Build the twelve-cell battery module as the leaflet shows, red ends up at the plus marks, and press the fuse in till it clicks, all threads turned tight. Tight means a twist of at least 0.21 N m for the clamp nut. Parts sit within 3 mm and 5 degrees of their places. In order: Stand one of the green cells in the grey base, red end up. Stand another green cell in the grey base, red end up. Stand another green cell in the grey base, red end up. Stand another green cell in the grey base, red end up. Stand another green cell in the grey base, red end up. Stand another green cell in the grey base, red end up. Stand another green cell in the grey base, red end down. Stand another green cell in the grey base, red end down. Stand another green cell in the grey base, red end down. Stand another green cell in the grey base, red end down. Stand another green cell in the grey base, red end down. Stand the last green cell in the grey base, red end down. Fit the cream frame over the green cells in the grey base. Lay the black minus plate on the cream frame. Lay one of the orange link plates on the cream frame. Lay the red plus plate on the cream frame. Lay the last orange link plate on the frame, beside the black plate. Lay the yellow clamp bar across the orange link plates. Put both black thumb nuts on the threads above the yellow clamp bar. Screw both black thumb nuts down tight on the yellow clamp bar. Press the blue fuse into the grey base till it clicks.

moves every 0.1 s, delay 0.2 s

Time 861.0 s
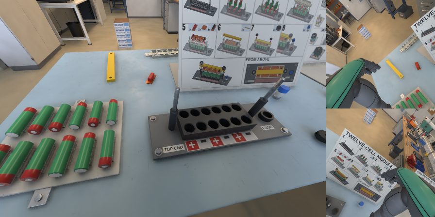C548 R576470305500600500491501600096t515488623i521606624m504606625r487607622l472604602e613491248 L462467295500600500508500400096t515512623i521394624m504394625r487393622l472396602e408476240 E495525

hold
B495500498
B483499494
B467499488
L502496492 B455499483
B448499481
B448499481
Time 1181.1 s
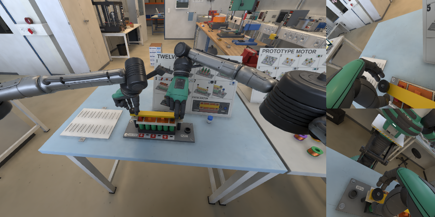C543 R517580333502600501475501403035t515522624i524572625m506572625r490540566l478539560e565533290 L468579336499600500569500428037t515480624i524427625m506429625r490460566l479461560e405531288 E506535

Rt500504500i500495500m500495500 Lt500497500i500504500m500505500
Rt500504500i500495500m500495500 Lt500497501i500504501m500505500
Rt500504500i500495500m500495500 Lt500497500i500504500m500500499
Rt500506499i499497499m500497499l500500499 Lt500496500i500505500m500500499
Rt501518494i499492497m500492496r500500497l501500498 Lt500495500i500502500
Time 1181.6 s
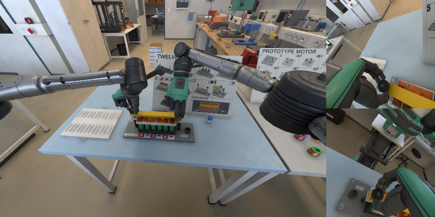C543 R517580333502600501475501403024t515526625i524566626m506565626r490540566l478539560e565533290 L468579336499600500569501428027t515476624i524433625m506435626r490460566l479461560e405531288 E506535

Rt503530488i498486495m499487493l501500497
Rt504532487i498484495m499485493r500500497 Lt500494499i499505499m500503499r500500499
Rt504532487i497483494m499484493r500500497l501500497 Lt502482494i498512496m500509496r500500497l500500498
Ri497482494r500500497 Lt503472489i497516494m499514494l500500497
Rr500500497l501501498 Lt502478492i498513495m499510496r500500497
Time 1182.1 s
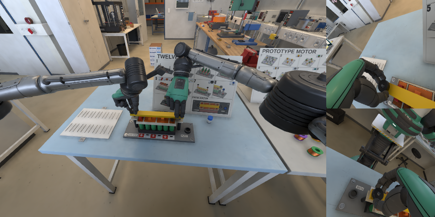C543 R517580333502600501475501403020t515529624i524565625m506564625r490540563l479539557e565533290 L468579336499600500569500428023t515472625i524434626m506435625r490460566l479461559e405531288 E506535

R500499499500503500500r500500497l500500498 L500499500501503500500t503477493i498514496m499510497r500500497l501500497
R500499499500518501500 L500499500500517500500m500510497r500500497
R501499500500535501500i498483494r500501497l500500498 L500499500500533500500r500500497l500500498
R501499500501542500500e543503489 L501499500500540500500t503477492r500500497l500500498
R501499499501544500500 L501500500500541500500
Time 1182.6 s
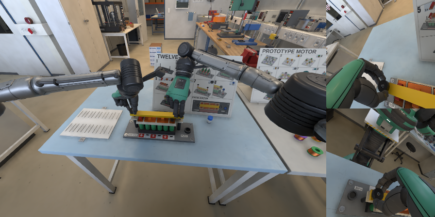C543 R517580333502600500458501409020t515529624i523564625m506563625r490540559l479539554e568534289 L468579336499600500556500417021t515472624i524436626m506437625r490460561l480461555e403531286 E506535

R501499499501544501500r499501499l500501499e545500482 L501500500500542500500r500499497l500499498e473500473
R501499499501544502500 L501500500500542499500
R501498500501544501500 L501500500500542499500
R501498500501544501500t507532486r500501499l500501499e535493478 L501500500500542500500t501476492r499499499l500499499
R501498500501545501500 L501500500500542500500
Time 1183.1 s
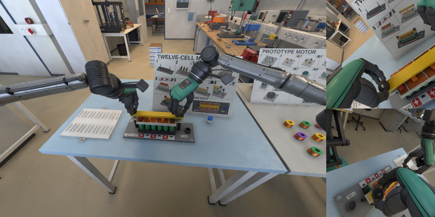C542 R517580333502600500405502469020t512529624i524564625m506563625r490541557l479540552e591535282 L468579337499600500481500402021t517472624i524436626m506437625r491459557l479460552e389531272 E506535

R501498500501544501500t509532486r500501499l500501499 L502500500500542500500t498476492m500508497r499499499l500499499
R501498500501544501500e519481483 L502500500500542500500t498473490i498516495m500509496r500498499l500499499
R501498500501544501500 L501500499500542500500t497470488i498517494m501510496e505501507
R500498500501544501500 L501499499500542500500t496467486i497519493m501511495
R500498500501544501500t512532486r500501500 L502499499499543500500t494468486
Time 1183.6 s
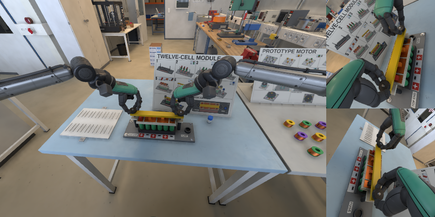C543 R517580333502600500412502548019t511530624i525563625m506564625r490542556l478542551e605528272 L468579337499600501418500443019t521472624i524436626m504439624r490458556l478458551e385533267 E506535

R501498500501545501500 L502499498499543500500t491468487
R501498500501545500500 L501499497499541500500
R501498500500545500500t515532486m499483492 L501499497499526500500t487469486m501509495
R501498500500546500500e473491519 L501499496499511500500
R501499500501546500500t517533486 L501499496t483470486i498521492e502496502
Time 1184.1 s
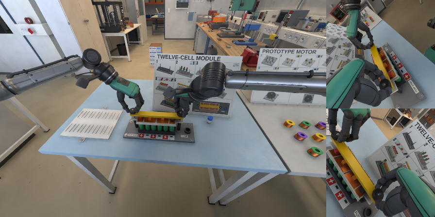C543 R517580333502600500474500597019t509530623i525563625m506564625r490543556l478542551e603521272 L468579337500600501401500512017t526470624i523434626m504441624r490457556l478458551e392536276 E506535

R499499500501545499500t519532486i495483494m500487494 L501499496500502501500
R499498500500545500500t522532486i495483493 Lt481469486
R496498500500542500500t512532487i497484494m500488495e462502518
R495498500500526500500e474500511
R494498501500510500500t512530488i498483494 Li498519493m502507496
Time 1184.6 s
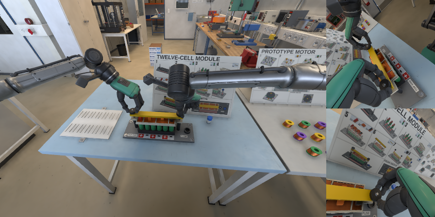C542 R519581333501600501554499584011t506533622i524563625m506555621r490543556l478542551e586519283 L468580338500600501401500515017t526471624i523435626m504442624r490457556l478458551e393535278 E506535

Rt511518492i498484494m499492496
Rt512517493i497484494m499491496
Lt489475490i498514495m501505497
Rt511506499i498491497m500497498r500499502l500499501 Lt494492498i499505499m500502499
Rt508486505i500505500m501510501r500499504l501498505 Lt500501500i500499500m500499500
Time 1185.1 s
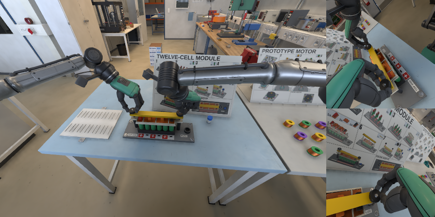C543 R519580333503600501567498574000t505547618i523560625m505555623r490543556l478542551e580519285 L468579338500600501401500515018t525471624i524435626m505441624r490457556l478458551e393535278 E506535

Rt507472506i501515500m501519501r500497507l500499506 Lt500501500i500499500m500498500
Rt508468506i501517500r500498507l501499507 Lt499501500i500498500m500497500
R494502499t512467505m500512501r500499505 Lt500500499i500497500m500498500
Rt513471503i500504500r500500502l501499503 Lt498504500i500494500m500493500r500501501l500501501
Rt507490500r500500502 Lt494510500i500490500m501485500r500501502
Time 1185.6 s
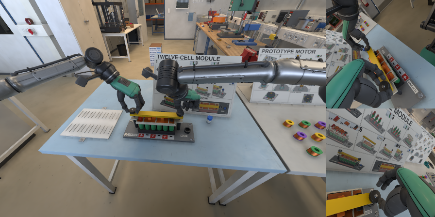C542 R518579333502600502567498574032t508527623i524575625m507573625r490540564l478540558e580519285 L468579337500600501401500517023t526474624i524434626m504438624r490457556l478458551e393535279 E506535

Rt501503500 Lt492508501i500492500m501484501r500502506l501502505
Rt498508501 Lt493505501m501492501r500501504l501501503
Lt495501500l501501506
Rt499504500 Lm501502500r500502503
R500499500 L500499500r500502503l500501504
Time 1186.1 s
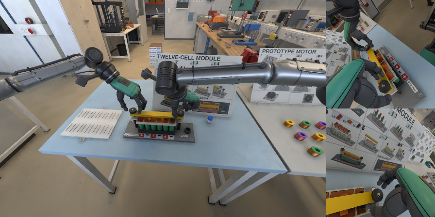C542 R517580333502600501567498575046t516515624i524576625m506576625r490540566l479539560e580519285 L468579337500600501401500517045t517483625i524424626m506422625r490459561l479460555e394535278 E506535

R500493500 L500493500r500501503l500500502
R500487500 L500487500r500500502l500500501
R500485500 L500485500
R500487500 L500486499r500499501
R500492500 L500492499r500499501
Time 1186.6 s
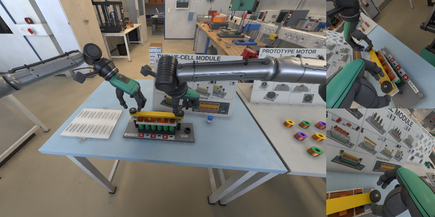C543 R517576333502600500567498575044t515518624i524576625m506576625r490540566l479539560e580518285 L468576337500600501401500517044t516482624i524424626m506424625r490461565l478461559e394534278 E506535

hold
L500500500
hold
R501499499500499500500i500501500 L500498500
R505494501500497500500i500499500 L500494500
R510490503500493500500t500501500m500499500 L500489499
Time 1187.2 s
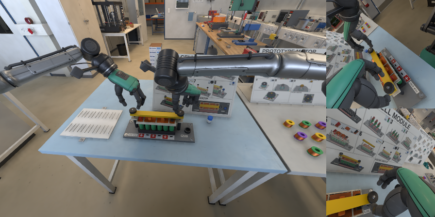C543 R517574333502600500567498575044t515518624i524576625m506576625r490540566l479539560e580517285 L468573337500600501401500517044t516482624i524424626m506424625r490460566l478461559e394533279 E506535

R517493505500488500500t500504500m500498500r500500499l500500499 L501491499
R523499506500484500500t500501500m500499500r499500500l500500499e530498485
R527504508500482500500t500503500i500499501m500498500r500500499
R528507509500482500500t500508499i499496500m500496499r500501498l500501498 L500500500
R528510509500482500500t500501500i500500501m500499500r500500501l500500501
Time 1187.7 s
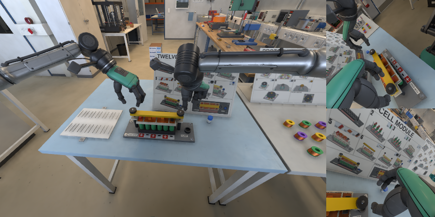C543 R526571336502600501550499587040t515520624i524575625m506575625r490540566l479539559e590515280 L468570337500600501401500517044t516482624i524424626m506424625r490460566l478461559e394532279 E506535

R527511508500481500500i500499500r500500501l500500501
R527512507500481500500
R527512508500482500500i500498499m500499500e526510477
R527514508500482500500i500499500m500499500e522508478
R527516509500482500500m500501500e520510479
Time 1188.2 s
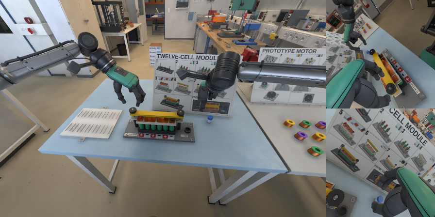C543 R541577341502600500517499599037t515521624i524574625m506573625r490540566l478539560e606521269 L468569337500600501401500517044t516482624i524424626m506424625r490460566l478461559e394532279 E506535

R527519508500482500500t500504500i500498500m500499500e517512481
R525520508500483501500t500499500i500499500m500500501e513511484
R518520506500488501500t499500500m500499500
R510520502500493500500t500499500
R504513500
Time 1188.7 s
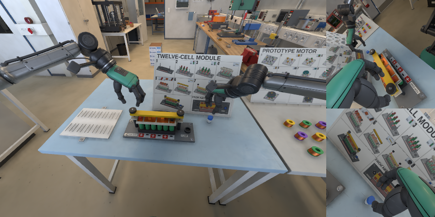C543 R555587345501600500484500599035t515522624i524572625m506572626r490540566l478539560e616526259 L468570337500600501401500517044t516482624i524424626m506424625r490460566l478461559e394533279 E506535

hold
hold
hold
hold
R501507499
R501514499500500501500
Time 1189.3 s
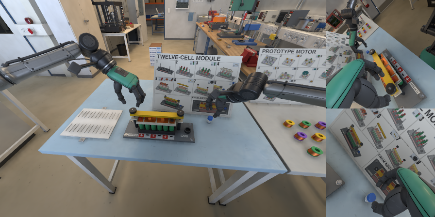C543 R556592346501600500480500598035t515522624i524572625m506572625r490540566l478539560e617529258 L468570337500600501401500517044t516482624i524424626m506424625r490460566l478461559e394532279 E506535

R501517499
R501515499500501501500
R500513499
R500511500
R500506500
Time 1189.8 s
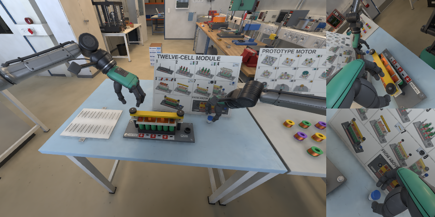C543 R557599345500600500481500598035t515522624i524572625m506572625r490540566l478539560e617531258 L468570337500600501401500517044t516482624i524424626m506424625r490460566l478461559e394532279 E506535

hold
hold
Rt500502500i500497500m500497500
Rt500504500i500495500m500495500
Rt500504500i500495500
R500500500t500504500i500495500m500495500
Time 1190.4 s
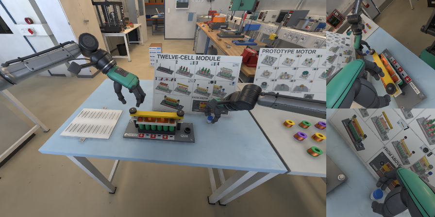C543 R557601345500600500481500598033t515523624i524570625m506571625r490540566l478539560e617532259 L468570337500600501401500517044t516482624i524424626m506424625r490460566l478461559e394532279 E506535

Rt500504500i500495500m500495500
Ri500495500m500495500
Rt500504500i500495500m500495500
Rt500499500m500495500
Rt500501500i500499500m500499500
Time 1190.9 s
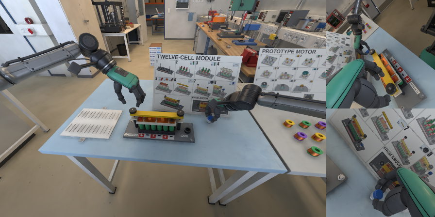C543 R557601345500600500481500598020t515528624i524563626m506563625r490540566l478539560e617532259 L468570337500600501401500517044t516482624i524424626m506424625r490460566l478461559e394532279 E506535

Rt501510497i499496498m500497498r500500499l501500499
Rt502520494i499492497m500494496r500500497l501500497
Rt502524492i498489496m499490495
Rt502522493r500500497l501500497
Ri498488496r500500497l501500498
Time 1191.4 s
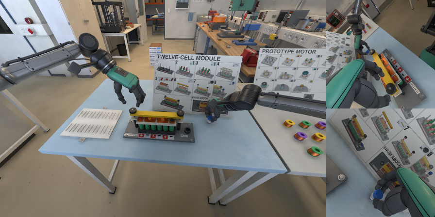C543 R557601345500600500481500598017t516530624i524561625m506561625r490540564l479539558e617532259 L468570337500600501401500517044t516482624i524424626m506424625r490460566l478461559e394532279 E506535

Rm500490496l500500498
Rr500500497l500500498
hold
R499498499r500501497l500501498
R498489498
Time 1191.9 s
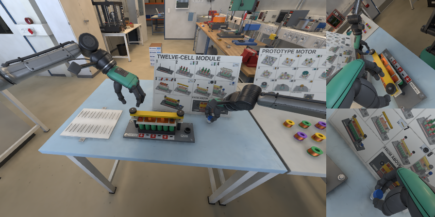C543 R557601345500600500481500598016t516530624i524561625m506561625r490540560l479539554e617532259 L468570337500600501401500517044t516482624i524424626m506424625r490460566l478461559e394532279 E506535

R494480497500501500500e499491501
R482479491500505500500r500501498l500501498e497489504
R469482485500508500500
R461487481500509499500
R458491479500510499500r499502499l500501499
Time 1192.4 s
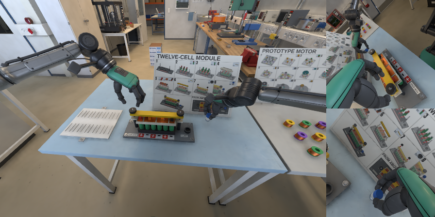C543 R551594342500600500486500599016t516530624i524561625m506561625r490541557l478541552e616529259 L468570337500600501401500517044t516482624i524424626m506424625r490460566l478461559e394532279 E506535

R458493479500511499500
R462495480500510499500e477494524
R472501486500507500500e481496518
R483507492500504500500
R493507496
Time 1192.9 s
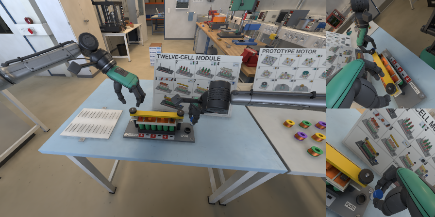C543 R530590332502600501504499600016t516530624i524561625m506561625r490543556l478542550e607527270 L468570337500600501401500517044t516482624i524424626m506424625r490460566l478461559e394532279 E506535

hold
hold
R500499500
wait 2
R501503500499500502500
R501508500497500504500
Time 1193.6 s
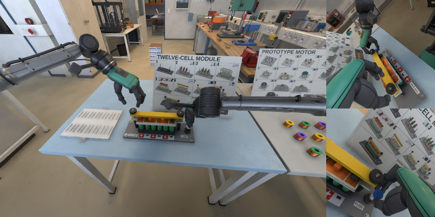C542 R527593330502600501507499600016t516530624i524561625m506561625r490543556l478542550e604528273 L468570337500600501401500517044t516482624i524424626m506424625r490460566l478461559e394533279 E506535

R501509500
R500509500
R500509500
R500510500
R500512499
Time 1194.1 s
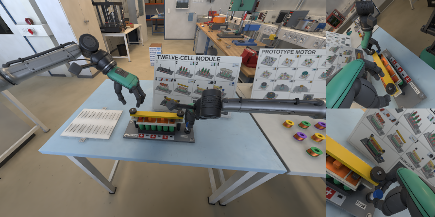C542 R527596330498600498506502600016t516530624i524561625m506561625r490543556l478542550e605530272 L468570337500600501401500517044t516482624i524424626m506424625r490460566l478461559e394533279 E506535

R501513499
R501511499
hold
R501504500
R501500499
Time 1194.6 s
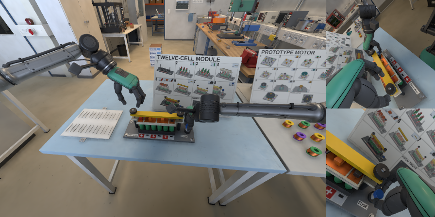C542 R528600331498600499506501600015t516530624i524560625m506560624r490543556l478542550e605532273 L468570337500600501401500517044t516482624i524424626m506424625r490460566l478461559e394533279 E506535

R500497500
R500495500
hold
hold
R500497499
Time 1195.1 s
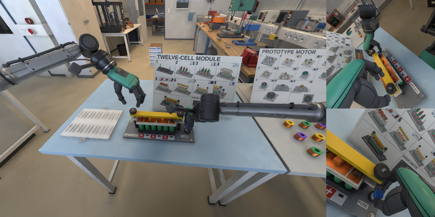C542 R528599330498600498507502600016t516530624i524560625m506561625r490543556l478542550e604532272 L468570337500600501401500517044t516482624i524424626m506424625r490460566l478461559e394533279 E506535

R500498499t501517495i498491497m500493497
Rt500506499i499497499m500498499
Rt500499500i500501500m500501500
R500499499t500499500i500501500m500501500
Rt500498500i500501500m500501500
Rt500498500i500502500m500502500
Rt500495500i500507500m500506500r500499501l500499501
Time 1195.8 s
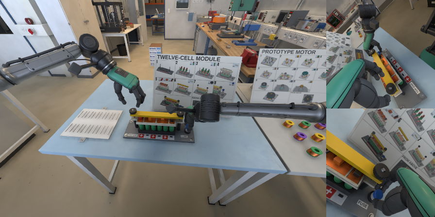C542 R528599330498600498506502600020t516528624i525563626m506563625r490543556l478542550e605532272 L468570337500600501401500517044t516482624i524424626m506424625r490460566l478461559e394533279 E506535

Rt500494500i499509500m500510500r500499502l501497503
Rm500507500r500498506l500499504
Rr500499504l501498504
Rr500499506l501499505
Rr500499505
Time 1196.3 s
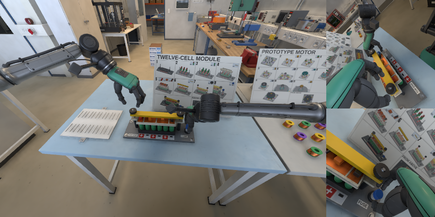C542 R528599330498600498506502600035t515522624i524572626m506572625r490541560l478540554e605532272 L468570337500600501401500517044t516482624i524424626m506424625r490460566l478461559e394533279 E506535

Rl500500503
Rr500500502
Rr500500501l500500501
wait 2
R501490499e501492499 L492496495
R503479497 L484492490
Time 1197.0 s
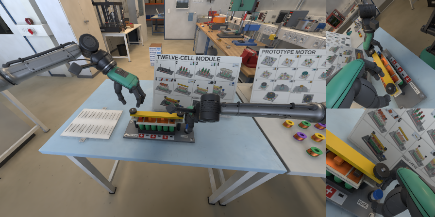C542 R528599330498600498506502600036t515521624i524572626m506572625r490540566l478539559e605532272 L468570337500600501401500517044t516482624i524424626m506424625r490460566l478461559e394533279 E506535

R508472491 L475488485
R515469485 L469485481
R521469479 L467484480
R526471476 L470485481
R526474476 L476488485
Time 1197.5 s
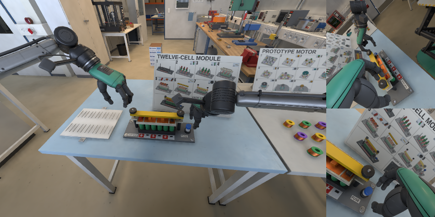C543 R532586326498600498507502600036t515521624i524572626m506572625r490540566l478539559e609527268 L457564330500600501401500517044t516482624i524424626m506424625r490460566l478461559e388532271 E506535

R524476477e518491469 L483492490
R519481482500500499500e513493475 L491496495
R514487488 Le499496498
R507493494
hold
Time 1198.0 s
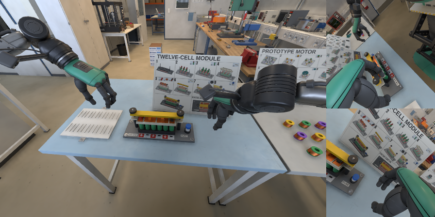C542 R544574315498600499507501600036t515521624i524572626m506572625r490540566l478539559e620523252 L447560324500600501401500517044t516482624i524424626m506424625r490460566l478461559e382531262 E506535

hold
hold
hold
hold
hold
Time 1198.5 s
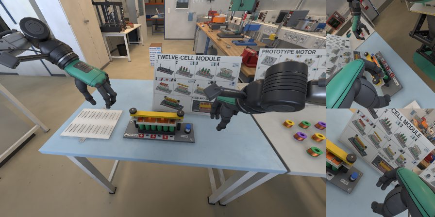C542 R546573314498600499507502600036t515521624i524572626m506572625r490540566l478539559e622523249 L447560324500600501401500517044t516482624i524424626m506424625r490460566l478461559e382530262 E506535

hold
hold
hold
hold
hold
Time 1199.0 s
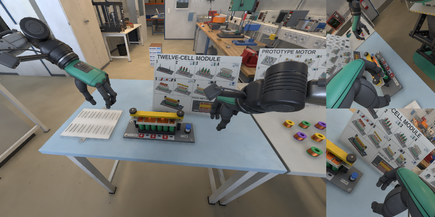C542 R546573314498600499507502600036t515521624i524572626m506572625r490540566l478539559e622523249 L447560324500600501401500517044t516482624i524424626m506424625r490460566l478461559e382530262 E506535

done
